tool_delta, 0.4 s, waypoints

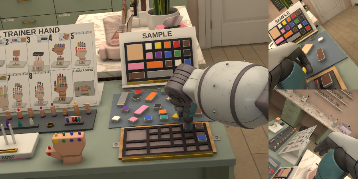R 43 161 1405, 0 100 0, -100 0 -2, 119, tips 21 -14 152, 30 130 154, 6 130 155. L 99 651 1034, -1 99 13, 6 13 -99, 12, tips 24 -36 130, 26 -82 135, 9 -54 92. Camera 628, -4 45 89, 100 10 0

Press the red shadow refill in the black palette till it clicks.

R498503500500500500500 L500495495501501500504t501505505i500499500m500500500
